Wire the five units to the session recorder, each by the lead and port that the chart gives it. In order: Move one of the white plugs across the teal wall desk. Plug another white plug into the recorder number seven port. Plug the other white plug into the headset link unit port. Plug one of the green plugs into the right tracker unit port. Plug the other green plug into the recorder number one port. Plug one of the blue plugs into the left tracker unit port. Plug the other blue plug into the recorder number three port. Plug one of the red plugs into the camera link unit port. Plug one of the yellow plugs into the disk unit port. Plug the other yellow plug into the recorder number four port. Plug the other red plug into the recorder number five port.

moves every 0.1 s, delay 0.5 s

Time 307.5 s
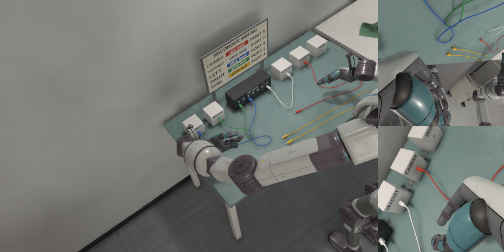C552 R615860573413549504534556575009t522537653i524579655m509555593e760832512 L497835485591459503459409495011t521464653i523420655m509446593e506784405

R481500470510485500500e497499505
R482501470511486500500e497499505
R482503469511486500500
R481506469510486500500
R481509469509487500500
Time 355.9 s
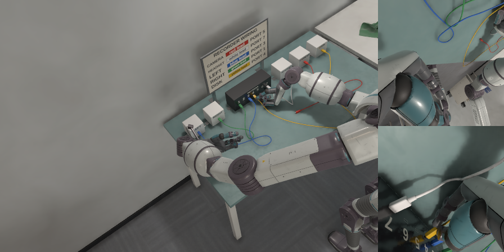C552 R532880576406526523512587453000t519556650i533570655m509555579e668844507 L497835485591459503460409494011t521464653i523420655m509446593e505784405

hold
Rt508510496m500501499
hold
hold
R494497504t508513495i496469486
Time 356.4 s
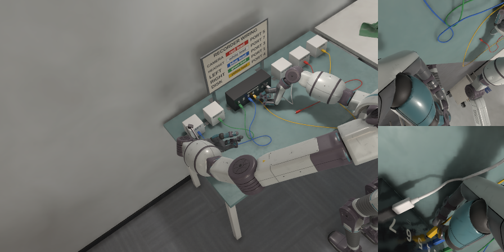C552 R533880577406525524511587451000t519559649i533572656m509555579e668844508 L497834485591459503460409494011t521464653i523420655m509446593e506784405

R494496503501500501500t508514494i496468486
R493496503501500502500
R493495502500500503500
R493495503500500503500
R493495503500500503500t512517494i503467485
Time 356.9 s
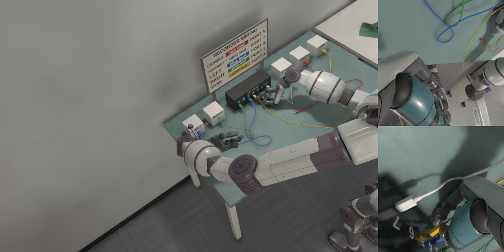C552 R532879578406524524510587452000t516561647i534572656m509556579e668843508 L497835485591459503460409495011t521464653i523420655m509446593e506784405

R493495504500500503500e499498505
R493496505500500503500e501497508
R493496505e499497507
Re497498504
hold
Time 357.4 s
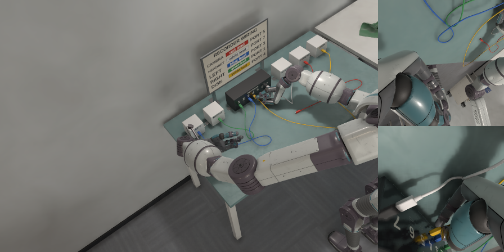C552 R532879578406523523509586451000t511559648i527573656m509556578e668843508 L497835485591459503460409495011t521464653i523420655m509446593e506784405

hold
hold
R493497506500500503500
R494497506499500505500
R494498507498501506500
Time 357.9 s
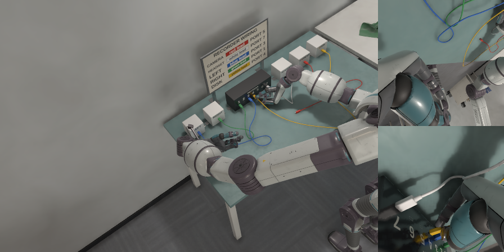C552 R532878578405522523507586449000t511558649i526572656m509556578e669843510 L497835485591459503460409495011t521464653i523420655m509446593e506784405

R494498507498501507500
R494498508498501508500
R494498509497501507500
R494498509498501507500
R494497509499500506500
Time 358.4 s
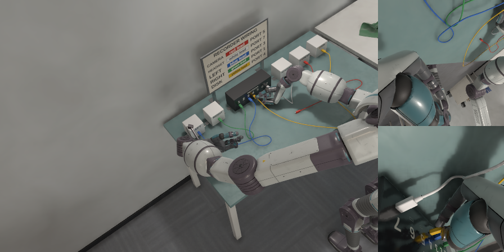C552 R532878578404520522505585448000t511558649i526572656m509556578e670844510 L497835485591459503460409495011t521464653i523420655m509446593e506784405

hold
R494497508501501503500
R494497508502501501500
R493497508504501500500
hold
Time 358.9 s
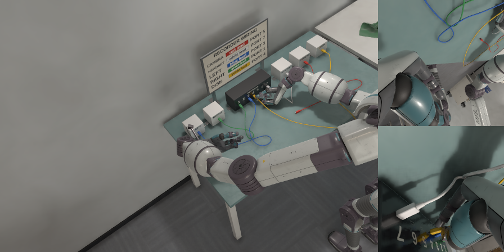C552 R532878578403512522497581442000t510559648i526572656m509556578e670844508 L497834484591459503460409494011t521464653i523420655m509446593e506784405

hold
R494496508
R494496507501501501500
R495496506
hold
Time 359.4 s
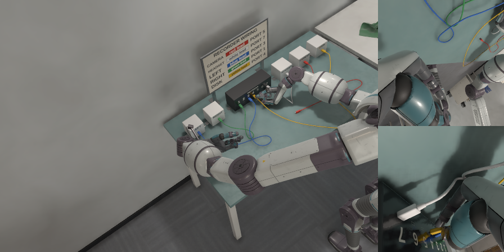C552 R532879578403512521498582442000t510559648i526572656m509556578e670844508 L497835484591459503460409495011t521464653i523420655m509446593e506784405

Rt514516494i504469487
R497497503t513513495i503472488
R499499500t513511497i503474490
R500500498t514511497i504476491
R501500497t514511497i504478492
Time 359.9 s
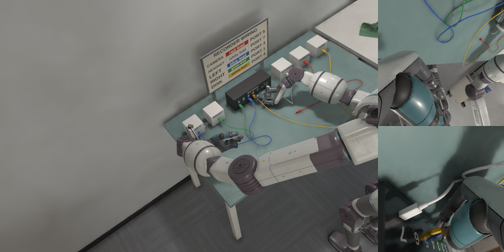C552 R532879579403512521497582442000t510558648i526572656m509556578e669844509 L497835485591459503460409495011t521464653i523420655m509446593e506784405

R501500498i504480492
Rt513512497
Rt512512497i502482493
R501499500t512511497
Rt512514496i501480492
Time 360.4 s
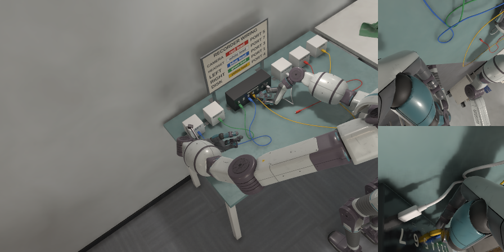C552 R532879578403511522497582443000t509555649i524570655m509556578e670845508 L497835485591459503459409495011t521464653i523420655m509446593e506784405

R500499501500500500500t512517494i502477490
R500499502
R499498503t513518494
R499498504i502477490
R498497505
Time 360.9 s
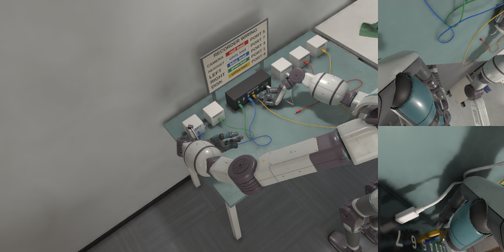C552 R532879578403511522496582443000t511553650i526568655m509556578e671845507 L497835485591459503459409495011t521464653i523420655m509446593e506784405

R497497506
hold
R496496505
R496497505501501501500
hold
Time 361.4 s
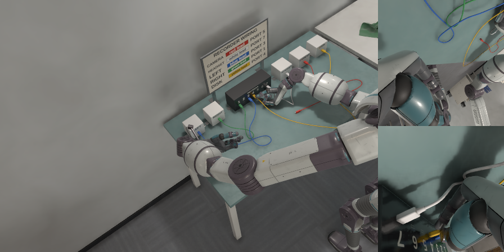C552 R532880578403511522497582443000t510554650i525568655m509556578e670845507 L497835485591459503459409495011t521464653i523420655m509446593e506784405

hold
hold
R497498504t513514496i503479491m500499501
R497498503t511502500i501490496m500499506
R498498502t509489503i499504499m500501508
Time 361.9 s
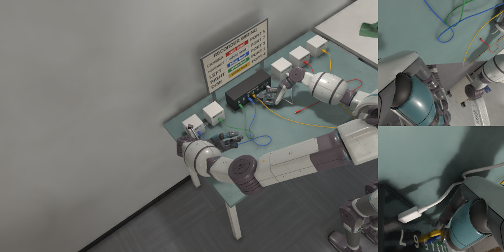C552 R532879579403511522497582443000t509555650i525569655m509556578e670844508 L497835485591459503460409495011t521464653i523420655m509446593e506784405

R498499501501500500500t508485503i499508500m499499511
R499500500502500498500t510484503i499509500m499499509
R500500498504500496500t508491501i499507500
R501499496505500494500t504497501m500500502e504500504
R501499496505500493500t501501500
R501499497505500492500i500500501
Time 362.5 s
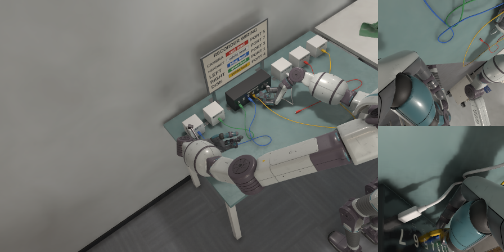C552 R532879579403511522496582443000t513548651i524572655m509556585e670845508 L497835485591459503459409495011t521464653i523420655m509446593e506784405

R501500496505500492500i500498500
R500498496505500492500
R500499496505500493500
R500499497504499493500
R501499496503499494500e493500495
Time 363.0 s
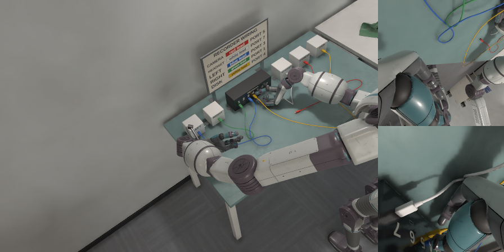C552 R533880577405519523505586449009t522538653i523580655m508554593e671844509 L497835485591459503459409495011t521464653i523420655m509446593e506784405

R500498499502500496500
hold
hold
hold
R500499501t500498500i500502500
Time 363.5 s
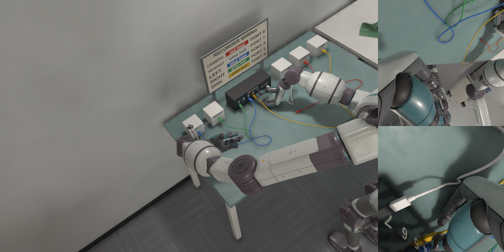C552 R533880576408530524517589457008t521538653i523578655m508554593e670844510 L497835485591459503459409495011t521464653i523420655m509446593e506784405

R499499501
R499499501t500498500
R501499501
R503498502
R504498502
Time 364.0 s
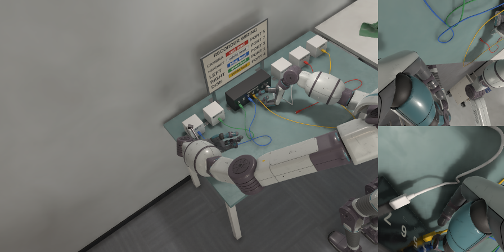C552 R533880575409532525519589458008t521538653i523578655m508554593e668844508 L497835485591459503459409495011t521464653i523420655m509446593e506784405

R505499501
R506499500
R510498499
R514496499
R518492498
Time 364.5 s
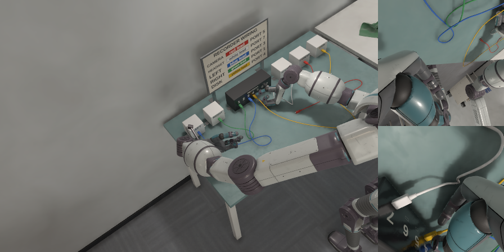C552 R534879576409532525519589458011t521536653i523580655m508554593e669844509 L497835485591459503459409495011t521464653i523420655m509446593e506784405

R520486497501500500500e514506492
R521482494503499498500e510506487
R520479491505498495500e506506486
R520478487508498492500e503506486
R520477485511497489500e503505487
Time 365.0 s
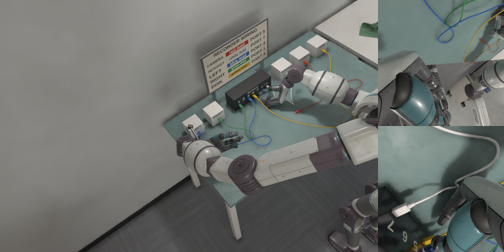C552 R539878576409532525519589458011t521536653i523580655m508554593e672845508 L497835485591459503459409495011t521464653i523420655m509446593e506784405

R520476483512497488500e503503491
R519476482513497487500e504502495
R519479483512497487500e505501499
R518480484511497488500e505500503
R513484488509497491500e504500504
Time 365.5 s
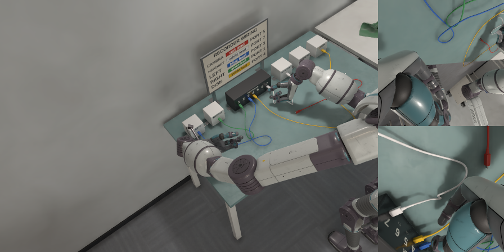C552 R552866570412539526531590469011t521536653i523580655m508554593e678849500 L497835485591459503459409495011t521464653i523420655m509446593e506784405

R508491492506498494500
R504496496
R501498499501500499500
R500500500500500499500
hold
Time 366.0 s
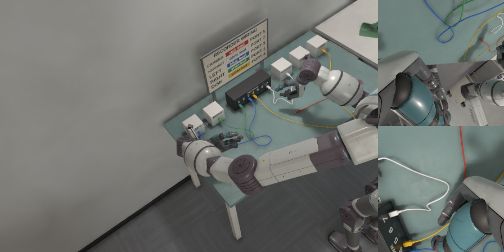C552 R562856562419550531549586488011t521536653i523580655m508554593e681850499 L497835485591459503459409495011t521464653i523420655m509446593e506784405

hold
R501501500501499500500
R503501499503497500500t500504499i500497499m500500499
R506503499505494499500t500501500i500499500m501500500
R508504499507492499500t500503500i500497500m500500499
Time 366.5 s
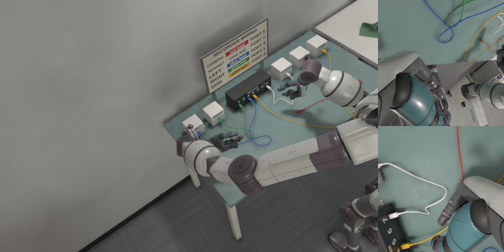C552 R564854561421552532553585492011t521536653i523580655m508554593e681850500 L497835485591459503459409495011t521464653i523420655m509446593e506784405

R510506498510489499500t501506499i501494499m500500497
R513506498511487499500t500499500i500501500m500500501e535500512
R514506498512487499500e537498513
R514506499512487499500m500500502e536498510
R513507498512486499500t500498501e531501500
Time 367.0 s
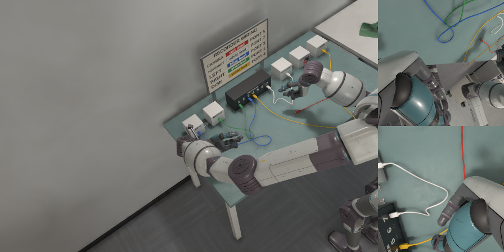C552 R565855560420552530554584500008t521538653i523578654m509554592e685850501 L497835485591459503459409495011t521464653i523420655m509446593e506784405

R512506498512486500500e528503493
R512503498512486500500e530500498
R513502498512487499500e532495507
R514502498512487499500
R514503499512487499500
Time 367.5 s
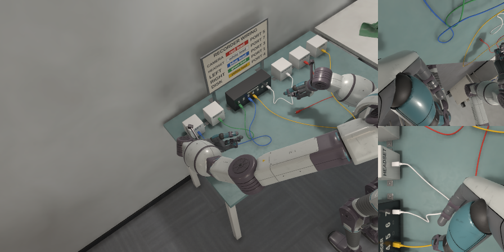C552 R572858559415549521553579531009t521537653i524579655m509554593e701850506 L497835485591459503460409495011t521464653i523420655m509446593e506784405

R513502499512486499500
R512500498512486499500
R513501498512486499500e532486516
R513501498511486499500e532484517
R513500499511487500500e530484516
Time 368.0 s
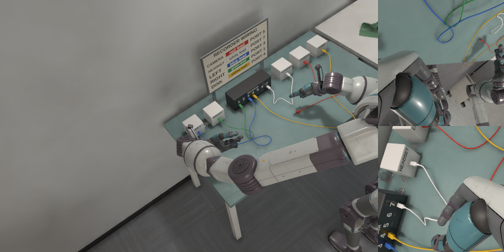C552 R578860557412547509543568560010t521537653i524579655m509554593e718849507 L497835485591459503460409495011t521464653i523420655m509446593e506784405

R512500499512487500500
R513501499512486499500
R512499499512486499500
R512500498512486499500
R513503498512486499500e525479515
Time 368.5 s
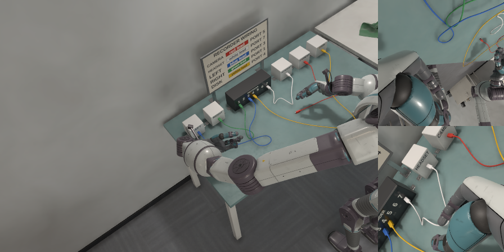C552 R585860555413549497526550582010t521537653i524579655m509554593e734842515 L497835485591459503459409495011t521464653i523420655m509446593e506784405

R514507498512486499500e525479514
R515512499512487499500e524480511
R517518497511487499500
R517520497511487500500
R516521497510488500500
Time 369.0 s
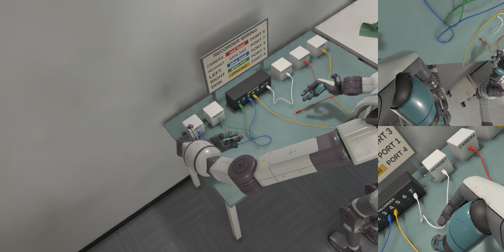C552 R591861554417554487504529596010t521537653i524579655m509554593e749833522 L497835485591459503459409495011t521464653i523420655m509446593e506784405

R513518498508490499500
R509513499506493499500
R506508499504496500500
R503504499
hold
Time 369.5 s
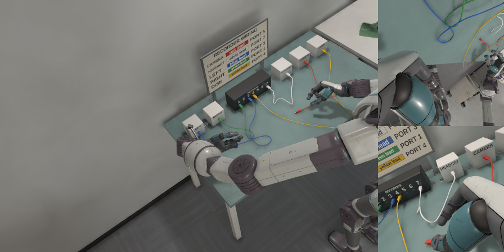C552 R600870551422559480481508598010t521537653i524579655m509554593e761823527 L497835485591459503459409495011t521464653i523420655m509446593e506784405

hold
hold
R495502501500499500500
R489504501
R480507501500499500500
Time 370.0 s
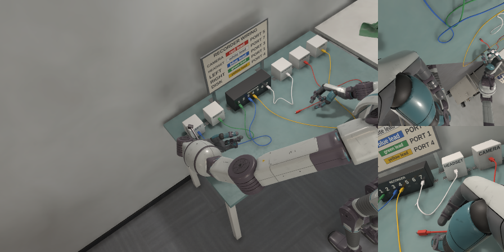C552 R604875551424562478472500596010t521537653i524579655m509554593e765821526 L497835485591459503459409495011t521464653i523420655m509446593e506784405

R474510501500498500500e475510509
R470512502500497500500
R471512502
R478512501500499500500
R487512500500499500500
R494512500
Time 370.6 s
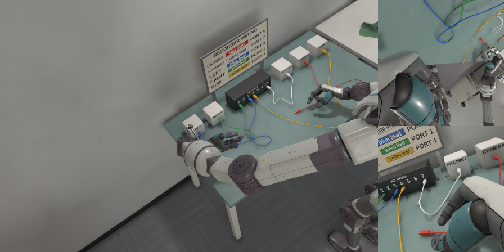C552 R599876551425562477470500596010t521537653i524579655m509554593e760823527 L497835485591459503460409495011t521464653i523420655m509446593e506784405

R499512500
R500510500
R500507500
hold
Rt495500499
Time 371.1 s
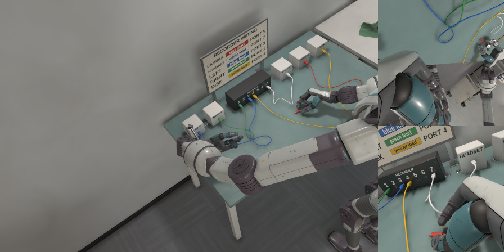C552 R586883552426561474467500594010t521537653i524579655m509554593e748828530 L497835485591459503459409495011t521464653i523420655m509446593e506784405

hold
Rt494500500i499501501
Rt495501500i499500501
Rt497504500i500497500
Rt497505500i500495500
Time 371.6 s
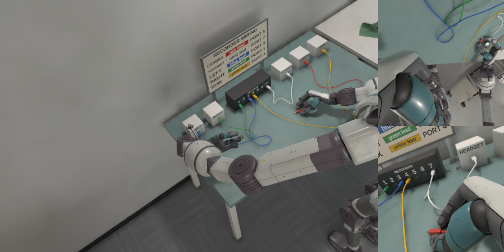C552 R586886552425561474467500594009t525537654i524579655m509554593e747830528 L497835485591459503460409495011t521464653i523420655m509446593e506784405

Rt497506500i500494500
Rt497506500i501494500
Rt497507499i501493499
Rt497507499i501492499
Rt496507499i500494500
Rt496504499i500498499
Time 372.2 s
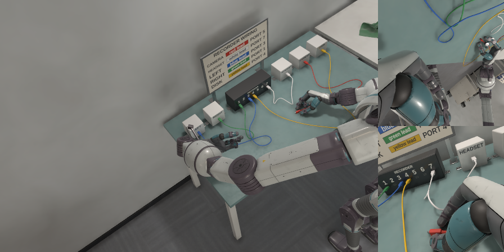C552 R586886552425561474467500594008t525538654i524577655m509554593e747830528 L497835485591459503459409495011t521464653i523420655m509446593e506784405

Rt497509497i501493497m500500497
Rt498514495i502489495m500499496
Rt497515495i502486495m500499496
Rt497515495i502486495m500500496
Rm500500496
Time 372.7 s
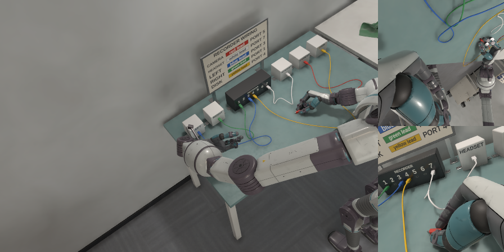C552 R586886552425561474467500594000t526543654i525569656m509554593e747830528 L497835484591459503460409495011t521464653i523420655m509446593e506784405

Rm500500496
hold
Rm500500496
hold
R500502500m500500496
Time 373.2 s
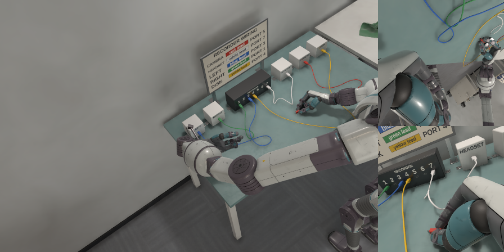C552 R586886552425561474467500594000t526545654i525569655m509554587e747830528 L497835485591459503459409495011t521464653i523420655m509446593e506784405

R500499500
R497493498m500501498
R492487496499501500500
R484483492498501500500t499510497i501490497m500502499e488501506
R476482487497502500500t500506498i501493498e481505504
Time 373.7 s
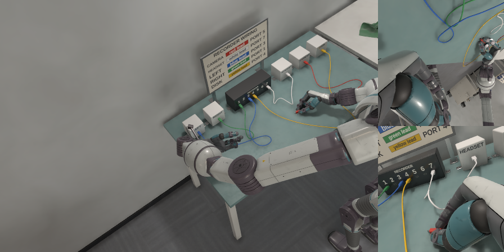C552 R586886552425561474467500594000t526545654i525569655m509554582e747830528 L497835485591459503460409495011t521464653i523420655m509446593e506784405

R467484483496503501500e472512497
R460486479495504501500m500500501e465518491
R457489477494505501500e459521486
R455490477492506502500t501507498e457522481
R454491479491507502500e454522477
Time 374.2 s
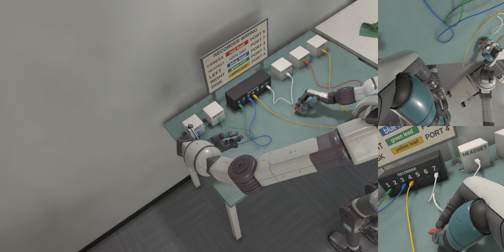C552 R582881550425561474468501595000t523545653i525570655m509555579e745830530 L497835485591459503460409495011t521464653i523420655m509446593e506784405

R454493480490508502500t501508498i501491497e452521473
R456494481489509503500t501510497i501490496e453518471
R459493483489510503500t501511497i502489496m500500499e456515471
R468494489488510503500t501513496i502488496
R478495496487510503500t501514496i502487496
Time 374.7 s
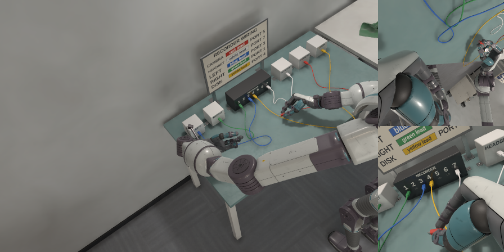C552 R561874540421556473475511596000t523545653i525570655m509556579e725839525 L497835485591459503459409495011t521464653i523420655m509446593e506784405

R489495504487510503500i502486495
R496495509487511503500t502514496
R501496512487511504500
R501495513486511504500
R501495513486511503500e492503487
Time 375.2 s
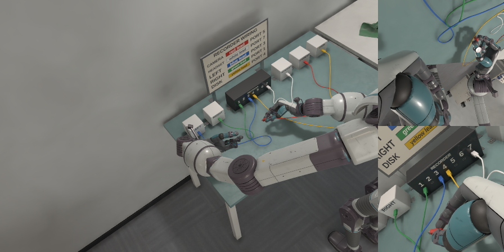C552 R538869531414546476490530595000t524545653i525569655m509556579e702848511 L497835485591459503459409495011t521464653i523420655m509446593e506784405

R501494513486511503500e491503488
R501494513486511503500e490503487
R501496513486511503500e490503486
R501495513487511504500e489502485
R502497513487511503500e490502485
